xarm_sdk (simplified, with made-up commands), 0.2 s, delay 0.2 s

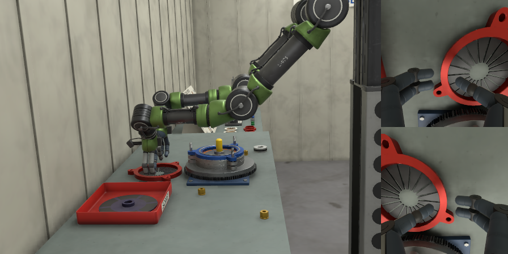R 680 -86 35, -1 6 -100, 0 -100 -6, 36, tips 0 -27 130, 12 26 130, -12 26 131. L 680 91 34, 0 -6 -100, 0 -100 6, 36, tips 0 27 130, 12 -26 131, -12 -26 130. Base. Camera 301 1611 519, 15 -97 -20, -99 -14 -6
right.set_servo_cartesian([680.1, -85.6, 35.1, -176.8, 0.3, 0.1])
right.set_gripper_position(241)
right.move_thumb(0.0, -26.8, 129.5)
right.move_index(11.5, 26.2, 130.5)
right.move_middle(-11.5, 25.9, 130.6)
left.set_servo_cartesian([680.4, 90.7, 34.4, 176.8, -0.1, 0.1])
left.set_gripper_position(242)
left.move_thumb(0.0, 27.2, 129.7)
left.move_index(11.5, -26.0, 130.5)
left.move_middle(-11.5, -25.7, 130.4)
base.move(0.0, 0.0, 0.0)

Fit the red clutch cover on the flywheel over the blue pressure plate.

right.set_servo_cartesian([679.2, -85.7, 26.3, -176.8, 0.2, 0.1])
right.set_gripper_position(242)
right.move_thumb(0.0, -26.7, 129.3)
right.move_index(11.5, 26.1, 130.9)
right.move_middle(-11.5, 26.2, 130.7)
left.set_servo_cartesian([679.8, 90.5, 25.8, 176.8, -0.3, 0.2])
left.set_gripper_position(245)
left.move_thumb(0.0, 27.4, 129.8)
left.move_index(11.5, -26.3, 130.6)
left.move_middle(-11.5, -26.2, 130.6)
base.move(0.1, 0.0, 0.0)
